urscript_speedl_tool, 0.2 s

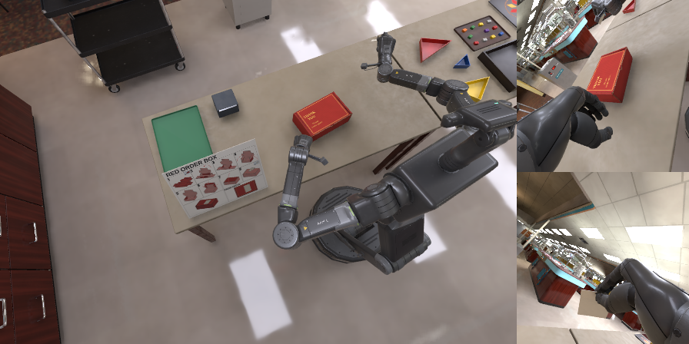R 597 1100 1142, 10 50 86, 6 -86 50, 0, tips 14 41 124, 21 50 125, 4 54 124, -12 46 121, -27 49 109. L 176 1137 530, 3 100 8, -33 9 -94, 20, tips 15 -29 124, 21 -64 125, 4 -65 125, -12 -65 122, -27 -67 109. Base. Camera 1309, -3 94 35, 100 3 0

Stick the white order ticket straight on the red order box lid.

speedl(in_tool([0.002, 0.000, -0.004, 0.00, 0.00, 0.00]), a=5) # right
rq_move(255) # right
set_thumb([0.000, 0.000, 0.000]) # right
set_index([0.000, 0.000, 0.000]) # right
set_middle([0.000, 0.000, 0.000]) # right
set_ring([0.000, 0.000, 0.000]) # right
set_little([0.000, 0.000, 0.000]) # right
speedl(in_tool([-0.002, 0.004, 0.000, 0.00, 0.00, 0.00]), a=5) # left
rq_move(202) # left
set_thumb([0.000, 0.000, 0.000]) # left
set_index([0.000, 0.000, 0.000]) # left
set_middle([0.000, 0.000, 0.000]) # left
set_ring([0.000, 0.000, 0.000]) # left
set_little([0.000, 0.000, 0.000]) # left
set_base([-0.003, -0.004, -0.05])
